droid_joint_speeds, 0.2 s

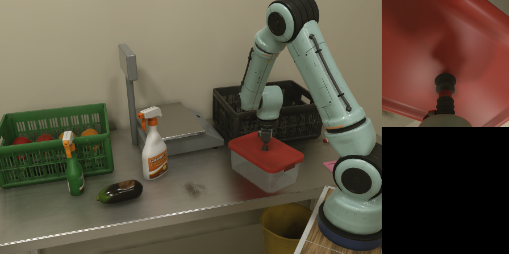R joints 6 29 -24 126 23 29 -155, 594 -293 105, 0 0 -100, -95 -31 0, 0. Camera 220 828 777, 46 -76 -45, -86 -51 -2

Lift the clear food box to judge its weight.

[0.01, 0.02, 0.01, 0.00, 0.01, -0.01, -0.01, 0.00]
